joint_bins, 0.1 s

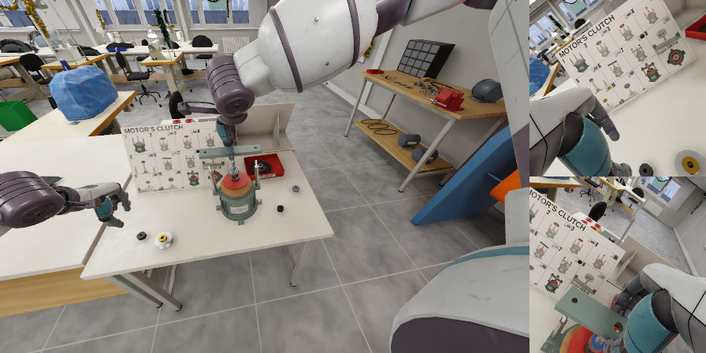R joints -21 139 46 122 69 -64 101, 697 -172 297, 0 1 -100, 95 -31 0, 36, tips 22 29 153, 33 85 154, 9 86 154. L joints 109 59 -92 114 54 -55 48, 728 206 147, 1 0 -100, -95 31 -1, 23, tips 22 -28 153, 22 -88 155, 9 -54 92. Torso joints 432. Camera 211 -39 631, 65 -35 -68, -47 -88 0

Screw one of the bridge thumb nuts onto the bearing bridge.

128 128 128 128 128 128 128 46 128 128 128 128 128 128 128 128 128 128 128 128 128 128 128 128 50 128 128 128 128 127 128 128 128 128 128
